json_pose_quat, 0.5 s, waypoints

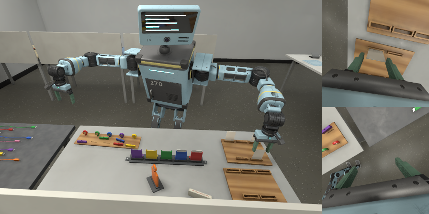R 407 -603 197, 0 0 -100, 1 -100 0, 110. L 333 654 98, 4 1 -100, 26 -96 0, 62. Base. Camera 1147 351 816, -79 -28 -55, -34 94 1
{"right": {"position": [0.407, -0.603, 0.197], "rotation": [0.001, 1.000, 0.006, 0.002], "gripper": 0.110}, "left": {"position": [0.333, 0.654, 0.098], "rotation": [0.003, -0.991, -0.133, -0.018], "gripper": 0.062}, "base": [0.000, 0.000, 0.000]}

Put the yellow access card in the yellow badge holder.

{"left": {"position": [0.333, 0.654, 0.109], "gripper": 0.049}}
